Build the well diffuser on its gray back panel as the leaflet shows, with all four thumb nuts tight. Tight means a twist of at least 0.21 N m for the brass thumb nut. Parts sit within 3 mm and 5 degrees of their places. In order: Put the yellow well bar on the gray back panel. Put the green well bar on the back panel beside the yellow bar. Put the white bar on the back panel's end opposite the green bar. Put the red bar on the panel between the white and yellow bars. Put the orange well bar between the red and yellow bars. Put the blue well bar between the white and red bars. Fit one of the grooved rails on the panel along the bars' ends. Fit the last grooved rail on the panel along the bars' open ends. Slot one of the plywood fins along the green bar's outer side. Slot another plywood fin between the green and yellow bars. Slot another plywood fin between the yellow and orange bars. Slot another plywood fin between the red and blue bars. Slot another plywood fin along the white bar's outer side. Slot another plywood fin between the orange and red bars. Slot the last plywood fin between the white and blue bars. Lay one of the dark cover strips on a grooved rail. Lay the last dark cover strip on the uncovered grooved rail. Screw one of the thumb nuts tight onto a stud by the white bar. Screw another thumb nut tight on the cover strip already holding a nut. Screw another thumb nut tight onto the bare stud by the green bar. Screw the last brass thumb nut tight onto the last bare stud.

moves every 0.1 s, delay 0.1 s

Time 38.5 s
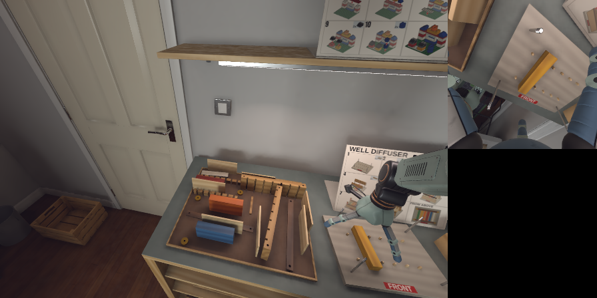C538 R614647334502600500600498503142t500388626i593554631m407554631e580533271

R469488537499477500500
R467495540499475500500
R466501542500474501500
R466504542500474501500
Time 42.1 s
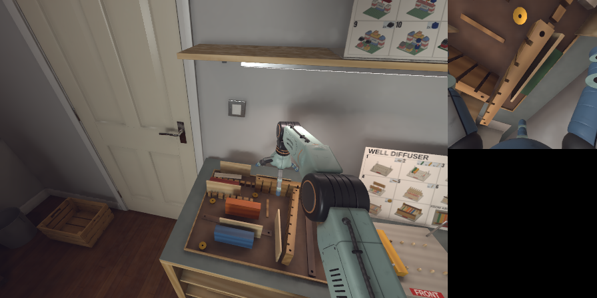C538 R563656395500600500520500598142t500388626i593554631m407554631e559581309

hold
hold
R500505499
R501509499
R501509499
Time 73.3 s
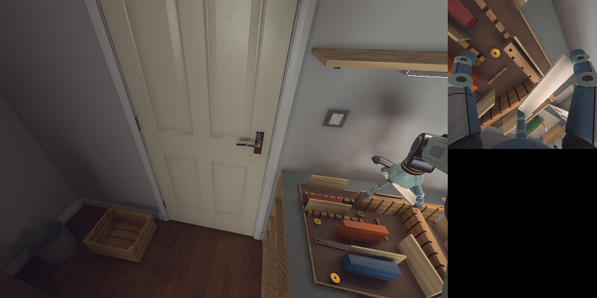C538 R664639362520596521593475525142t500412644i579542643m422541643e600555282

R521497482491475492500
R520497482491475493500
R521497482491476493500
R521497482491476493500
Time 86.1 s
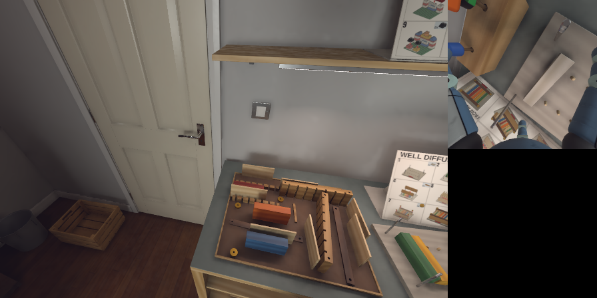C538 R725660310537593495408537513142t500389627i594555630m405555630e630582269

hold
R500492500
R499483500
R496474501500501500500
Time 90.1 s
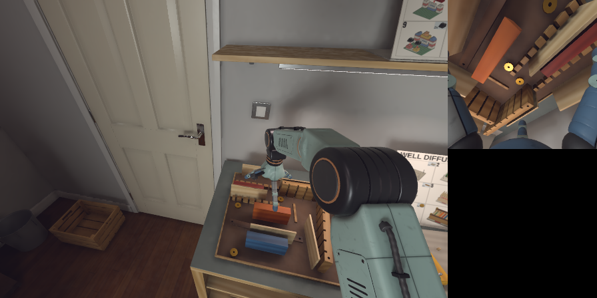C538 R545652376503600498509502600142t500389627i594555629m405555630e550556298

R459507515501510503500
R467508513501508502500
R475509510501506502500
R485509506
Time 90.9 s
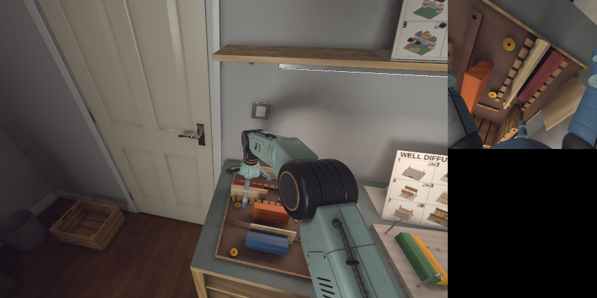C538 R528658383499600499522501597142t500389627i594555629m405555630e543566303

R500501500
hold
hold
hold
R500508499
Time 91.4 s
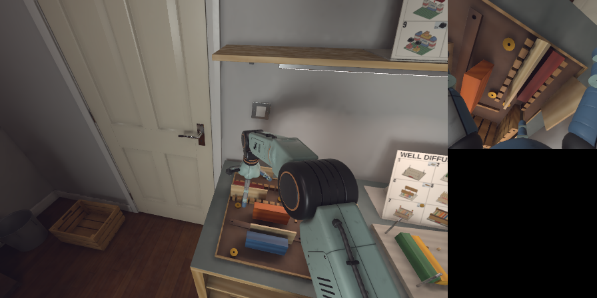C538 R528658383499600499522501597142t500389627i594555629m405555630e543566303

R501516498
R501522497500501499500
R500523497
R500519497
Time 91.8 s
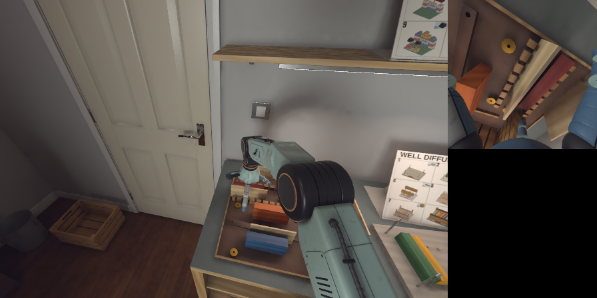C538 R528667382500600499523501597142t500389627i594555629m405555630e542569304

R500513498
hold
R500501500
hold
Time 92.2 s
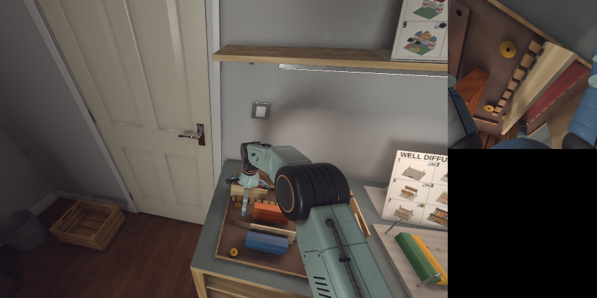C538 R528670381500600499523501597142t500389627i594555629m405555630e542570304

hold
Ri490494510m511494509
Ri485491512m516491512
Ri484490512m516491512
Ri484490510m517490510
Ri483490509m517490509
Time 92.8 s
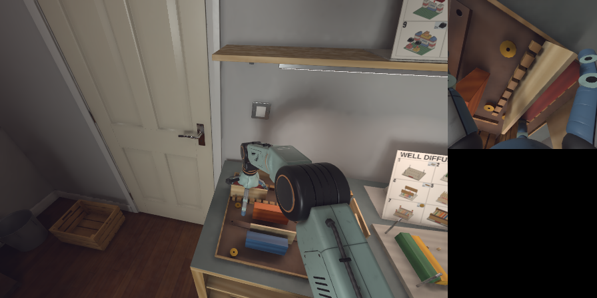C538 R528670381500600499523501597142t500389627i582547640m417547640e542570304

Ri481492509m518491509
Ri481494508
Ri482496507m516496507
Ri483497507
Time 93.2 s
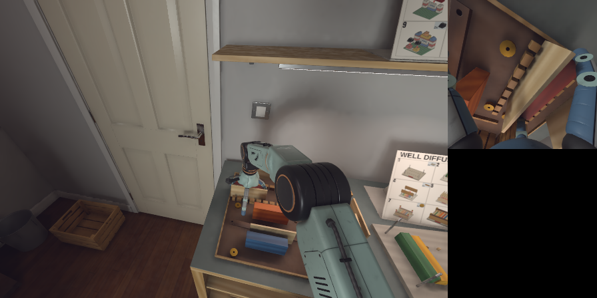C538 R528670381500600500523500597142t500389627i581543642m418543641e542570304

Rm517497507
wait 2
R501500502
R501498504
R501495503
R501492501
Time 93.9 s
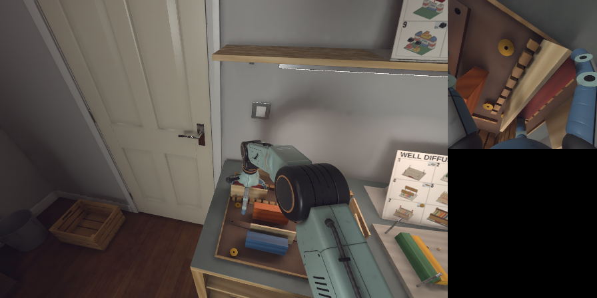C538 R528669382500600499523501597142t500389627i580542642m418543641e542571304

R500488500
R500487500
R500492500
R500497500
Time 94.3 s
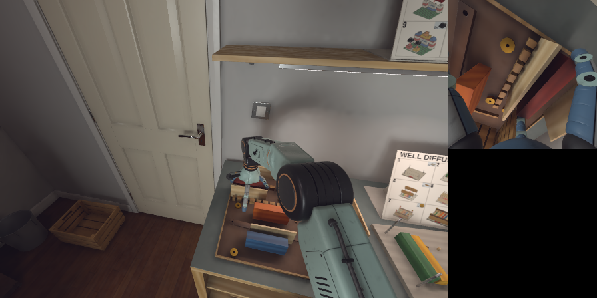C538 R529665382500600499523501597142t500389627i580542642m418543641e543569304

hold
hold
R500491500
R500481500
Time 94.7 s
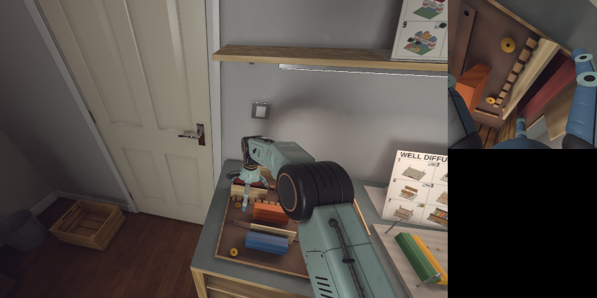C538 R529663382500600499523501597142t500389627i580542642m418543641e543568303

R502472499501501500500
R505465498500502500500
R512459495500503500500
R519457491500505500500
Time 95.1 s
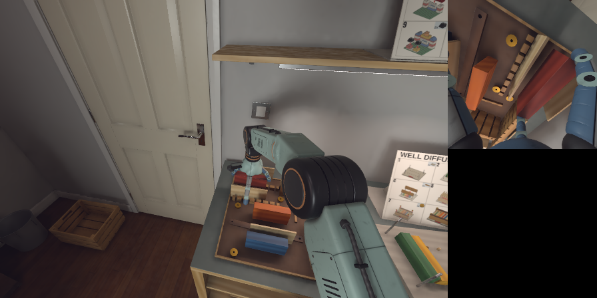C538 R531648381500600500526500597142t500389627i580542642m418543641e545560299

R529461486500508500500
R538468484499510500500
R544478481499512500500
R547487480500513500500
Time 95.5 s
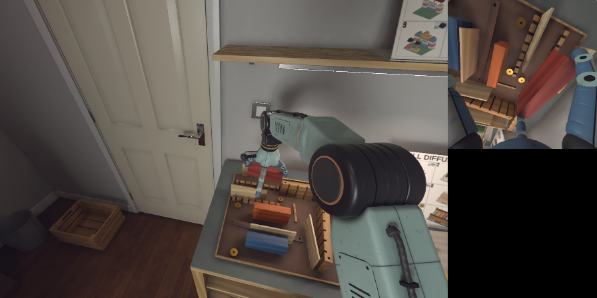C538 R547634374500600500540501592142t500389627i580542642m418543641e552547291

R548493479500513500500
R549496479499513499500
R548499479499513499500
R548500479500513499500
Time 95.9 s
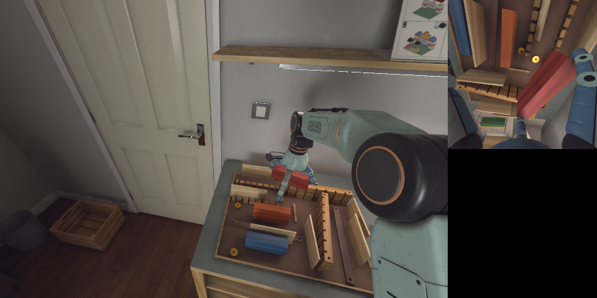C538 R571633364500600499560501580142t500389627i580542642m418543641e562540284

R549500478500513500500
R549499478500513500500
R549499478500513499500
R549499479500514499500
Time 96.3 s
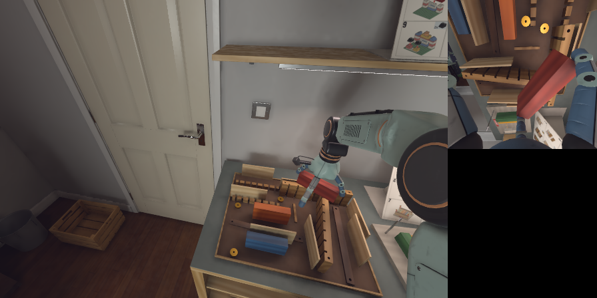C538 R593632355499600500575500567142t500389627i580542642m418543641e570536278

R549500479499514499500
R549500479499513499500
R549500479500513500500
R548499479500513500500
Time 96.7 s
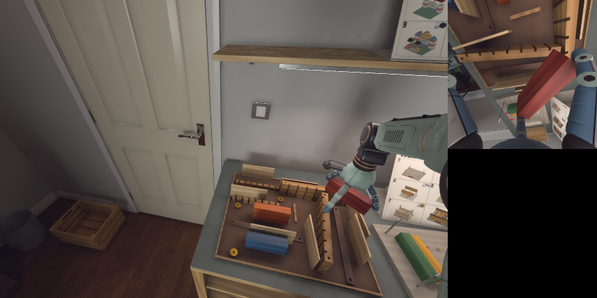C538 R615632345499600500587501549142t500389627i580542642m418543641e579535274

R548499478500513499500
R548500479500513499500
R549500479500513499500
R549500479500513499500
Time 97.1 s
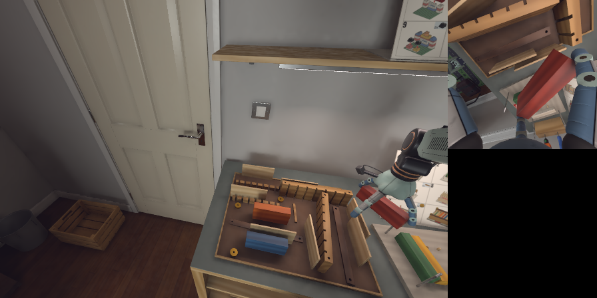C538 R634632337499600500594501533142t500389627i580542642m418543641e588537271

R549500478500513499500
R549500478500513499500
R549501479499514499500
R548502479499513499500
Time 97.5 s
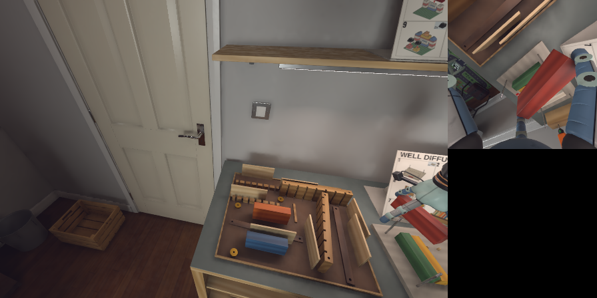C538 R658633326499600499599501510142t500389627i580542642m418543641e598541269

R548506479500513500500
R546511480500512500500
R541518482500511499500
R533523486500509499500
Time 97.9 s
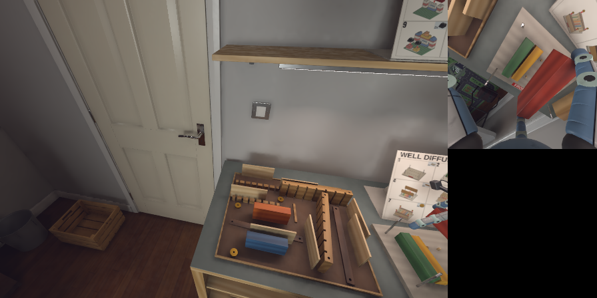C538 R676638319499600500600501494142t500389627i580542642m418543641e610550268

R525528490500507499500
R518532492500505499500
R511531495500503499500
R505528498
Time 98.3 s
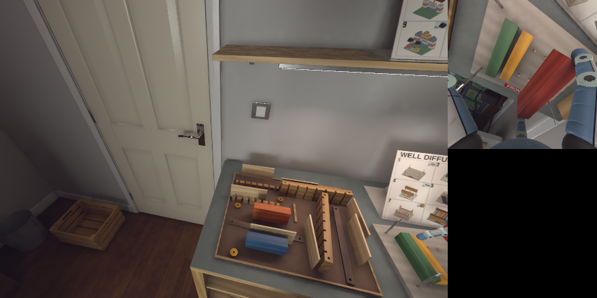C538 R684651315499600499599501486142t500389627i580542642m418543641e618559269

R501521500
R499513500
R499505500
R500501500
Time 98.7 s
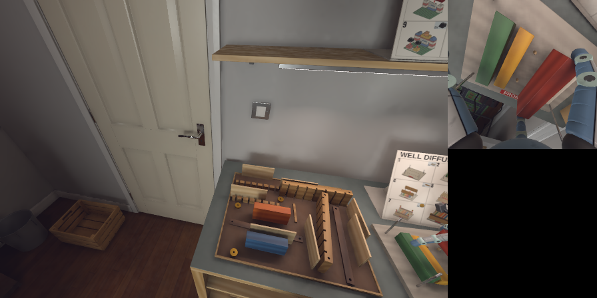C538 R684658315499600499599501486142t500389627i580542642m418543641e619561269

hold
hold
hold
R502504500
R504509500500500499500
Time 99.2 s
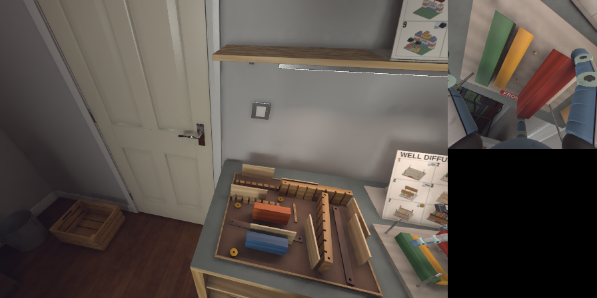C538 R685658315499600500599501486142t500389627i580542642m418543641e619562270

R504511500
R502510499
R501508499
R501507500
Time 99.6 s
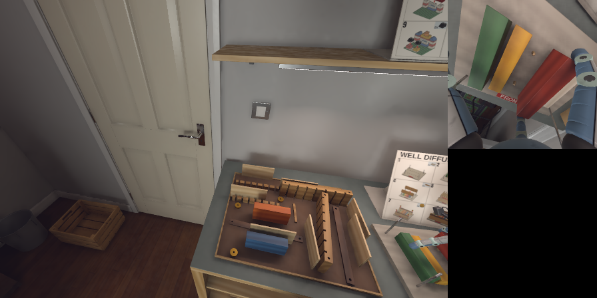C538 R686663315500600499599500486142t500389627i580542642m418543641e621565270

R500506501
R500506500
R500506500
R500506500
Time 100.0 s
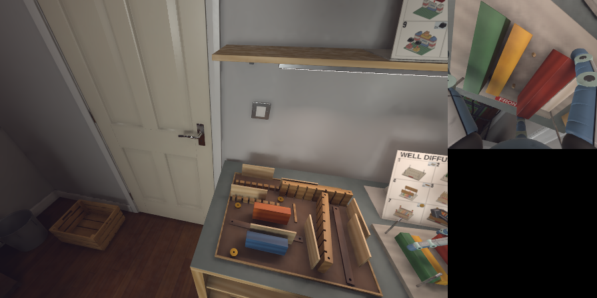C538 R686666315500600499599500486142t500389627i580542642m418543641e621566271

hold
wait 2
R500501500
hold
hold
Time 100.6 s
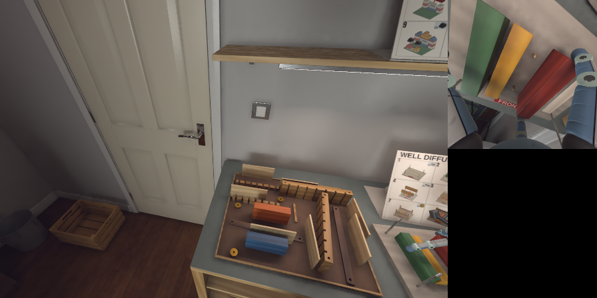C538 R686666315500600499599500486142t500389627i580542642m418542641e621566271

Ri511507492m489507492
Ri516510488m485510488
Ri516509487m485509487
Ri511508489m489507490
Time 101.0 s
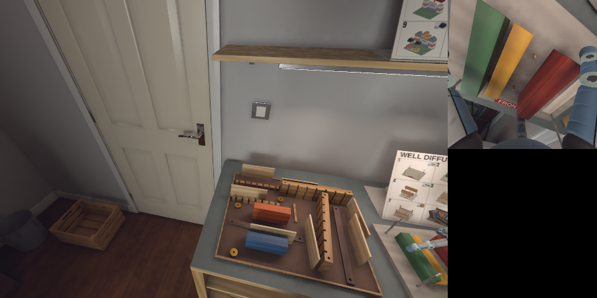C538 R686667315500600499599500486142t500389627i595551631m405551631e621566271

R500500500i503504495m497504495
Ri499502499m501502500
Ri497500502m504500503
Ri498500502m503500502
hold
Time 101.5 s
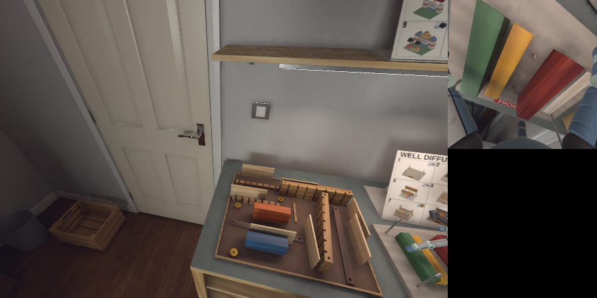C538 R686667315500600500599500486142t500389627i595554630m406554630e621566271

hold
R500495500
R500489500
R500484500
R500482500
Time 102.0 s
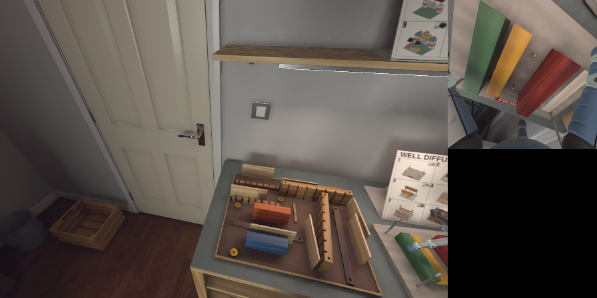C538 R686662315500600500599500486142t500389627i594554630m406554630e621564270

R500480500
R500479500
R500487500
hold
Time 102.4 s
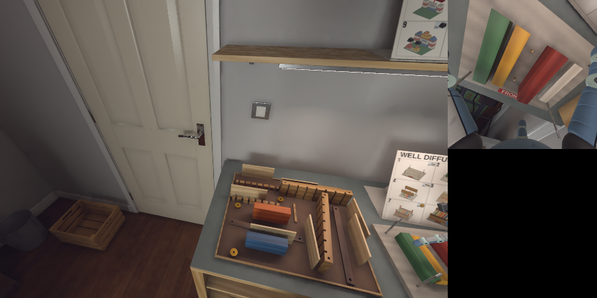C538 R686655315500600500599500486142t500389627i594554630m406554630e619561269

R500500500
hold
R500498500t500517512i475486515m524486515
R499492501t500541520i466481516m533481516
R495484502500498500500
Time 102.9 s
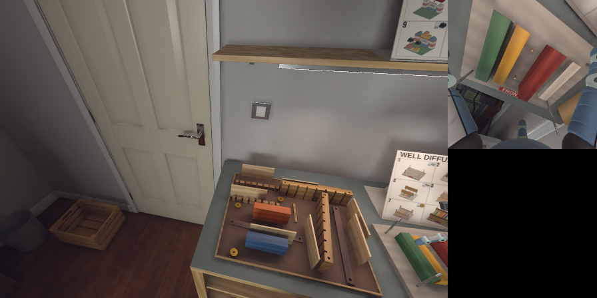C538 R686653315500600500599500486142t500405638i577544642m423544642e619560269

R485480504500495500500i481489505m520489505
R474481508500492500500t500509502i487492501m514493501
R463484512499489501500t500504500i488493500m512494500
R456489515499486501500i490494500m511494500
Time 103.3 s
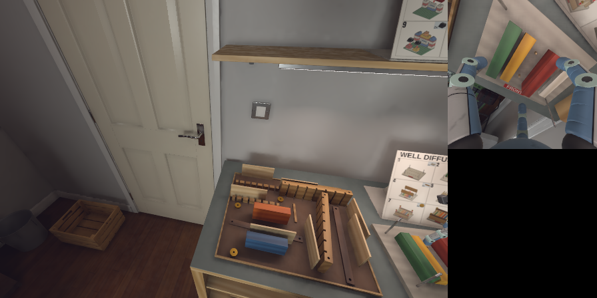C538 R678646318500600500600500495117t500430647i556532647m444532646e611551269

R452494516500485500500t500503500i489494500m511493500
R450498516500484500500t500505500i489494500m511493500
R449500516500484501500t500508500i489494500m511494500
R450501517500484501500t500511500i489494500m511494500
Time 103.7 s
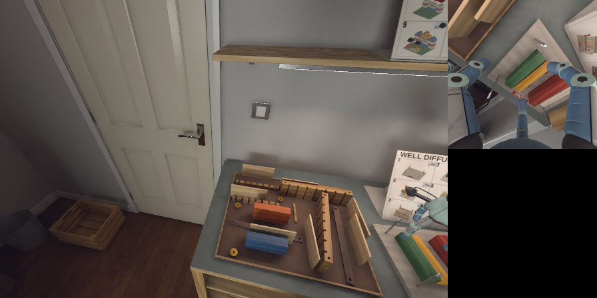C538 R656644325501600499598499519094t500435647i543525646m457525646e599542270

R449501517500484501500t500513500i489494500m510494500
R449501517500484501500t500512500i490495500m509495500
R449501517500484501500t500511500i496498500m504498500
R450501517500484500500t500511500i497498500m503498500
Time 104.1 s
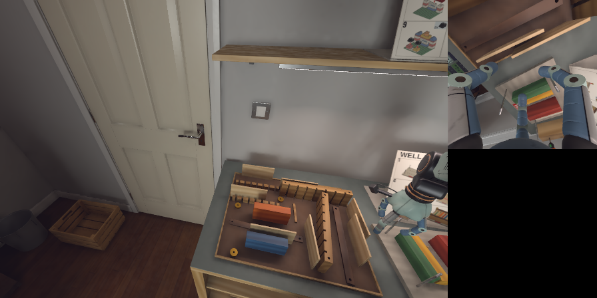C538 R634644332500600499590500543067t500449647i532519647m468519646e587537272

R450501516500484500500t500512500m502499500
R450502516500484501500t500512500
R450501517500485501500t500506499i490494498m509494498
R450501517500485501500t500504500i499500500m500499500
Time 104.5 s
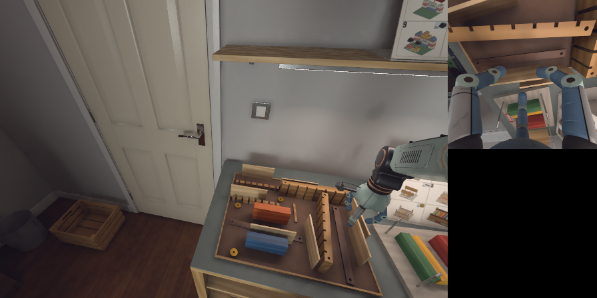C538 R611645339501600499577500564054t500463647i530517646m470517646e577535274

R450502517500484501500t500509498i490494497m510494497
R450502517500484501500t500501500i504502501m496502501
R450501516500484500500
R449501516500484500500
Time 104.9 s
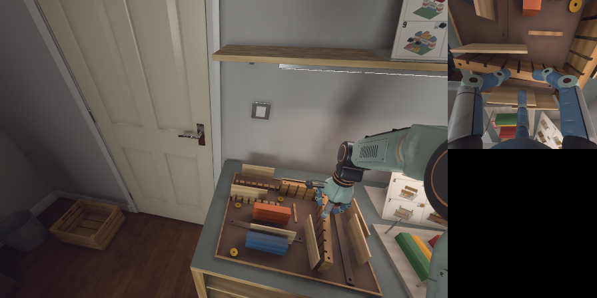C538 R586645347501600499557500582046t500467646i526515646m473515646e568535277

R449502517500484501500m497502501
R450503517500484501500
R453504516500485501500
R457505514500487501500
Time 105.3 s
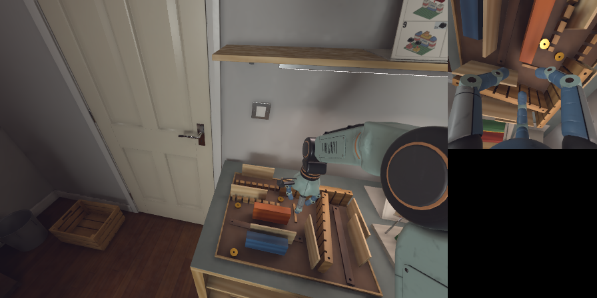C538 R564646355501600499536501593052t500466646i529517647m471517647e560537281

R464506512500489501500
R473507509500491500500
R483508505500495500500
R492507503501497501500
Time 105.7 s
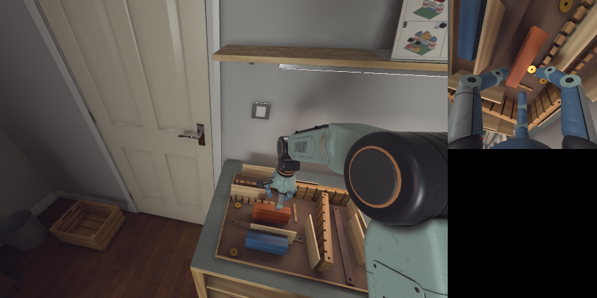C538 R552649358501600499523501597052t500466646i529517647m471517647e554541285

R497505501
R500502500500500500500
R500500500
hold
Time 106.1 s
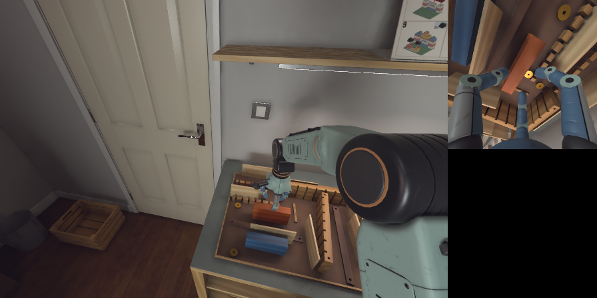C538 R551651359501600499522501598052t500466646i529517647m471517647e554541286

hold
hold
R501507500
R501514501501500501500
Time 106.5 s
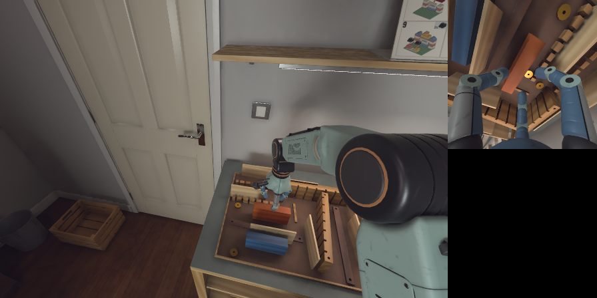C538 R551653359501600499522501598052t500466646i529517647m471517647e554542286

R501518502
R500519501
R500516500
R500511500
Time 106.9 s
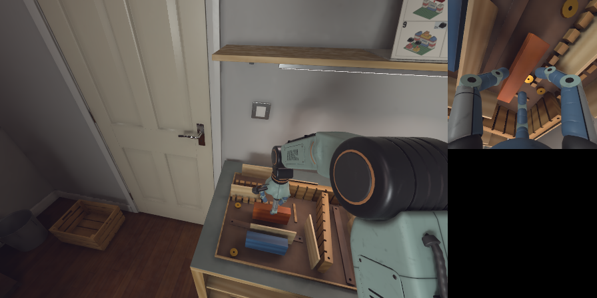C538 R551660359500600500522500598052t500466646i529517647m471517647e554545289

R500508500
R500506500
R500504500
hold
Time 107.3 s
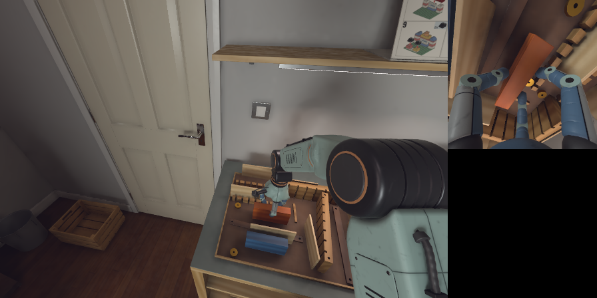C538 R551662359500600500522500598052t500466646i529517647m471517647e554546290

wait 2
Rt500511500i490494500m511494500
hold
Rt500511500i494496500m507496500
Rt500500499i499499498m501498498
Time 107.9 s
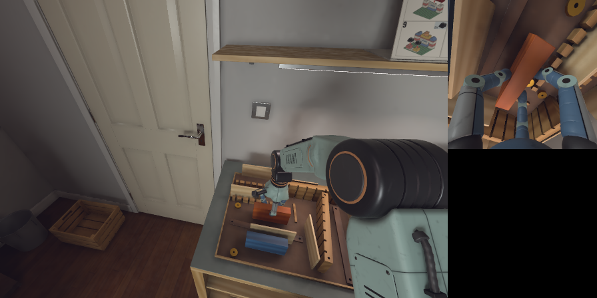C538 R551662359500600500522500598038t500472647i522514647m478514648e554546290

Rt500505497i495495496m504495496
Rt500508495i490492494m509492494
R500497500t500510496i492493496
R500492500t500513496i492492497m508492497
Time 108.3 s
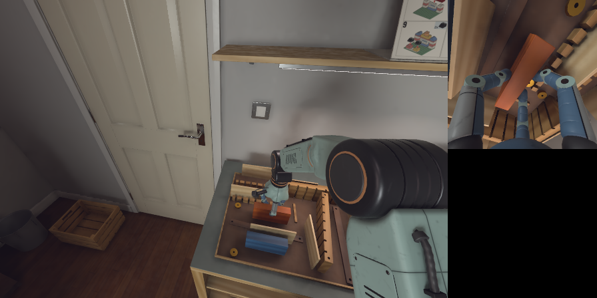C538 R551662359500600500522500598033t500471646i518512644m482512644e554546290

R500486499t500514496i495493498m505493498
R500481499i496492498m503492498
R500473500t500512496
R500465500i492493496m508493496
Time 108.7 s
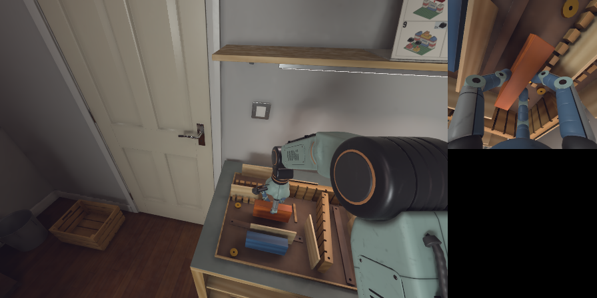C538 R551654359500600500522500598032t500471647i517512645m483512645e554542287

R501459499
R505454498500502500500
R515454495499505500500i496493497m505493497
R529461491499509500500
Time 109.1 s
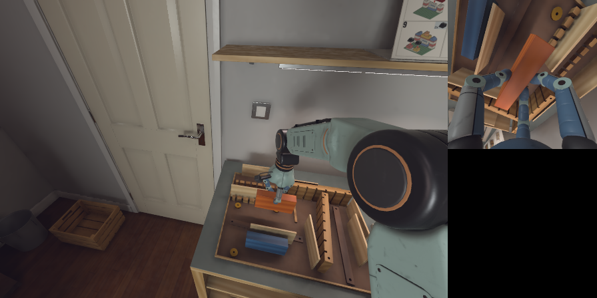C538 R554635358500600500525500597028t500471647i514512644m486512644e556535279

R540472488500512500500
R545482485500514500500m503492498
R548490484499515500500
R549495484499515500500i498492498
